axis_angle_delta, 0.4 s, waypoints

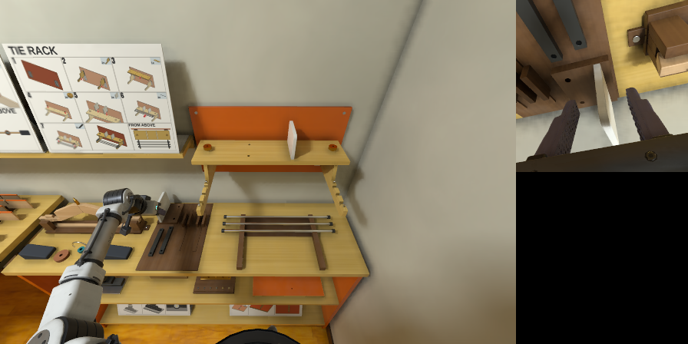R 788 419 86, 50 0 -87, 1 100 0, 55. Base. Head 0 39. Camera 256 0 731, 78 0 -63, 0 -100 0

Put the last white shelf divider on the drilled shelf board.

position: 4.0 0.0 -2.0; rotation: 0.38 -0.52 0.76 0.3; gripper: 2.6
base: -0.1 0.0 0.0
head: -0.4 0.0
